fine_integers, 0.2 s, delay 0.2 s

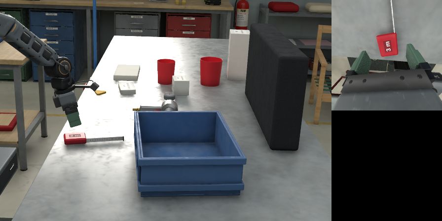R 368 251 87, 25 6 -97, 24 -97 0, 88. Camera 685 -1419 705, 0 94 -33, 100 1 3
36808,25085,8743,-30653,-3778,-3966,8846

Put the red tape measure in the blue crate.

36995,25299,3504,-30572,-3750,-4084,8847
